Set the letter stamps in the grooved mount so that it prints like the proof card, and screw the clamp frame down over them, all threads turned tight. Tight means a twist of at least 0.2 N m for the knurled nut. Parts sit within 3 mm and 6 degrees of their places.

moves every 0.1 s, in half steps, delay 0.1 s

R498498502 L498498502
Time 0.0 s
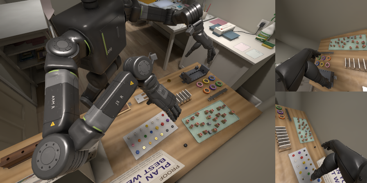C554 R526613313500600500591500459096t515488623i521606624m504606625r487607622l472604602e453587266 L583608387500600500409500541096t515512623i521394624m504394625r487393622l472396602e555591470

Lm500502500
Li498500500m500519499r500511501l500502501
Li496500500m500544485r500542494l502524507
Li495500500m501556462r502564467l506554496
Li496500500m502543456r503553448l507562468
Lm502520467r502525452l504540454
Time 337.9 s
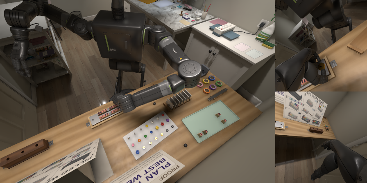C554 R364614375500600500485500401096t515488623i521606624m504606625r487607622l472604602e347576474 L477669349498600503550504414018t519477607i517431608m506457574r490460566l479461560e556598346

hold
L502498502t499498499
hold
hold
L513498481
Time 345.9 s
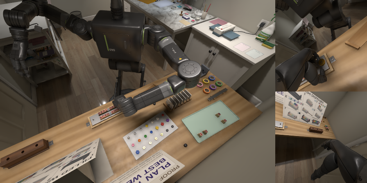C554 R363614375500600500484500401096t515488623i521606624m504606625r487607622l472604602e347576474 L480669346498600503550504413018t516475606i516428609m506457574r490460566l479461560e559598347

L469500518
L455500490
L471498464
L499500460t496497499e489500496
L535500481e519494507
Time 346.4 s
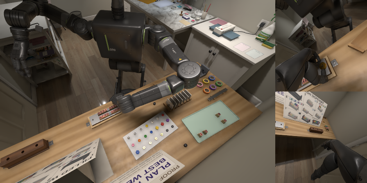C554 R364614375500600500485500401096t515488623i521606624m504606625r487607622l472604602e347576474 L476669348498600503550504413018t518477607i517431608m506457574r490460566l479461560e556599346

L549500512
L531498537
L503500540
L469498518
L453498488
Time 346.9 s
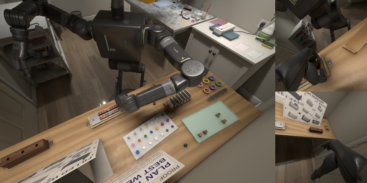C554 R364613375500600500485500401096t515488623i521606624m504606625r487607622l472604602e347576474 L482669350498600503550504413016t517475606i517431608m506457574r490460566l479461560e561598348

L469498465t499499500e463502486
L499500462e489500496
L535500481t499498500e519496507
L548498510t500499500
L531498535
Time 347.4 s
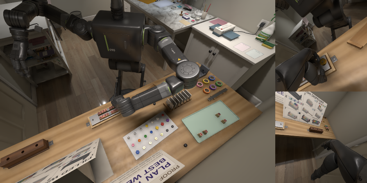C554 R363614375500600500485500401096t515488623i521606624m504606625r487607622l472604602e347576474 L478669345498600503550504413016t517475606i517431608m506457574r490460566l479461560e557599346

L503500540
L469500518
L454498492
L461498485t499499500
L474500490
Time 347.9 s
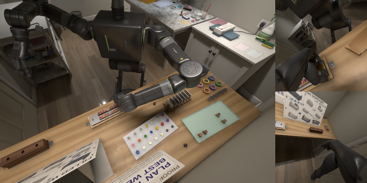C554 R364613375500600500485500401096t515488623i521606624m504606625r487607622l472604602e347576474 L479669350499600503550503413018t521476607i517431608m506457574r490460566l479461560e558599346

Lt494497499
Lt497497499
hold
Lt501500500
hold
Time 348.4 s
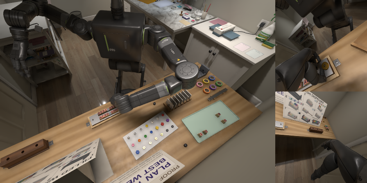C554 R363614375500600500484500401096t515488623i521606624m504606625r487607622l472604602e347576474 L475669348498600503550504413016t515474606i517431608m506457574r490460566l479461560e555600345

Lt502501500
L504500501
hold
Lt502500500
hold
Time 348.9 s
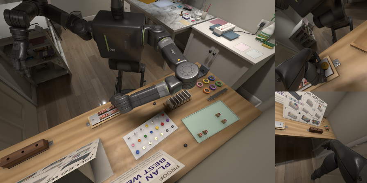C554 R363614375500600500485500401096t515488623i521606624m504606625r487607622l472604602e347576474 L475669349498600503550504413016t516475606i517431608m506457574r490460566l479461560e555600345

hold
L513498481e504494501
L525498469t502500500e509494503
L541498480t502500500e526494510
L546498510t500501500
L529498536t499500500
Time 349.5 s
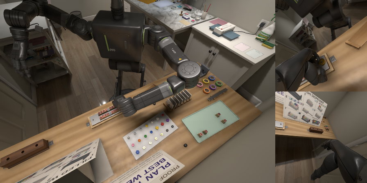C554 R363614375500600500485500401096t515488623i521606624m504606625r487607622l472604602e347576474 L480669345498600503550504413018t518475606i516428609m506457574r490460566l479461560e557599346

L503500542i501505498
L469500518
L455500490500494500500
L478498480500464500500e504494501
L505498483500428502500e559484526
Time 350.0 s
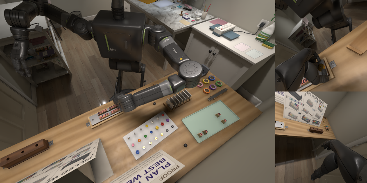C554 R364613375500600500485500401096t515488623i521606624m504606625r487607622l472604602e347576474 L478669349499600503552503415019t523478607i517431607m506457574r490460566l479461560e558599347

L519498493500406502500t494496499e584474540
L516496497500406502500e574470540
L506496501500438502500t499499500
L502496500500472502500t501501500
hold
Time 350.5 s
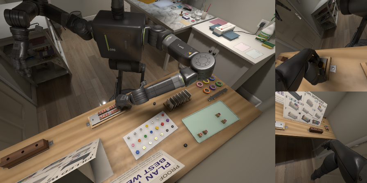C554 R364613375500600500485500401096t515488623i521606624m504606625r487607622l472604602e347576474 L480669348496600502592504461015t516474606i517432607m506457574r490460566l479461560e571594353

hold
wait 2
Lt500498500i500502500
Lt501495500i501504500
Li501504500
Li500504500
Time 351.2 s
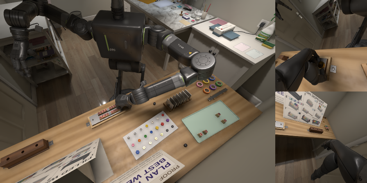C554 R364614375500600500485500401096t515488623i521606624m504606625r487607622l472604602e347576474 L479669348496600501592504462012t517472606i518434607m506457574r490460566l479461560e572593353

Lt500501500i499500500
Lt500496498i501506498m500500499r500499498l500500499
Lt501489495i503512494m500500497r500500497l500500497
Lt501483493i503517491
L502500500500504500500m500500497r500500497l501500497
L502500502500526500500t501482492i503518491m500500497r500500497l501499497
L502500500500550500500i504518490m500500497r500500497
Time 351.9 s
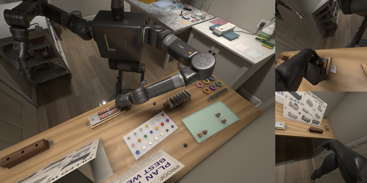C554 R364614375500600500485500401096t515488623i521606624m504606625r487607622l472604602e347576474 L479669348496600501592504462010t518471606i517435607m506457571r490460564l479461557e572593353

L500502502500566500500m500500497r500500497l500500498e457522475
L500502502502570500500m500500497r500500497l500500498
L500502502502572500500
L500502502502568500500m500500497r500499498l500499498e443512476
L502502502500546500500
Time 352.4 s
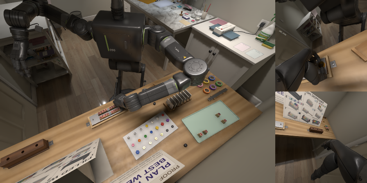C554 R363614375500600500485500401096t515488623i521606624m504606625r487607622l472604602e347576474 L479669348498600503563504423009t520470606i517435608m506457566r491460559l479460553e562598348

hold
Li504519489m500499498r499499499l500499499
hold
hold
L503502504500524500500t497483491m500499499r500499499
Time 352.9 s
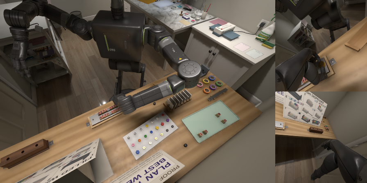C554 R364614375500600500484500401096t515488623i521606624m504606625r487607622l472604602e347576474 L479669348498600504547504412009t521470606i517435608m506456563r490459557l478459551e557599346

L503502504500548500500
L503502504500564500500e442502482
L503502504500564500500
L503502504500566500500
L505502503500562500500e441498488
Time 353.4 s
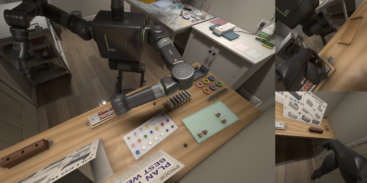C554 R363614375500600500485500401096t515488623i521606624m504606625r487607622l472604602e347576474 L479669348499600504515504401010t522470606i518436608m506455562r490458556l478459551e549599344

L504502501500542498500
L504502501500520498500
Lt493483491r500499499
hold
hold
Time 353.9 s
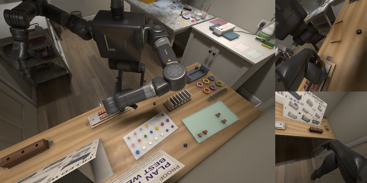C554 R363614375500600500484500401096t515488623i521606624m504606625r487607622l472604602e347576474 L479669349501600504487504401010t523470607i517436608m506455562r490458556l478459551e541598342

Rm500499500
Ri498500500m500485500r500492501l500499501
Ri496500500m500453485r500462496l502480507
Ri495500500m501444465r502437471l505448499
Ri496500500m502456453r502445450l507437472 Lt492483490i504519488
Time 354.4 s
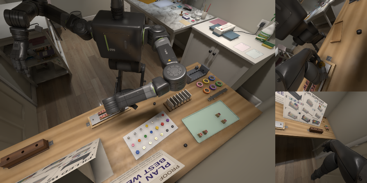C554 R364614375500600500485500401094t515488623i519606624m504588624r487595623l472600604e347576474 L479669348501600504487504401010t523470607i517436608m506455562r490457556l478459551e541598342

Rm502481463r502471450l505457453
Rr501494474l502484460
Rl500499483
Rr501500498l501500497
Rt500505501i500490501m500500499r500501496l501501497 Lt497491496i502511495
